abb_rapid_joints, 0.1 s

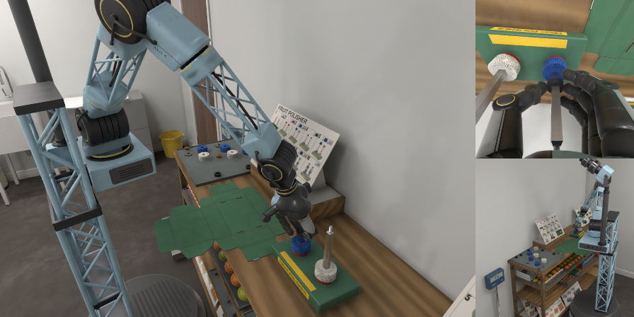R joints 83 43 27 109 -1 20 -144, 447 -561 131, 34 -3 -94, 15 99 3, 29, tips 0 -26 176, 30 21 176, 0 26 178, -30 20 176. Torso joints 630. Base. Camera -86 -1053 740, 48 75 -45, 83 -56 -5
MoveAbsJ [82.8,43.2,26.6,109.3,-1.5,20.3,-144.3], vmax, fine, tool0;
g_MoveTo 28.9;
Set_thumb [0.0,-25.9,175.8];
Set_index [30.3,21.0,176.4];
Set_middle [0.0,26.3,177.8];
Set_ring [-30.3,20.0,176.3];
Set_torso [630.4];
Set_base [0.0,0.0,0.0];

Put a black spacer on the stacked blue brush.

MoveAbsJ [87.6,45.9,30.9,110.8,-1.5,16.0,-147.2], vmax, fine, tool0;
g_MoveTo 13.4;
Set_thumb [0.0,-19.6,174.0];
Set_index [30.3,21.6,176.3];
Set_middle [0.0,15.0,174.6];
Set_ring [-30.3,20.6,176.2];
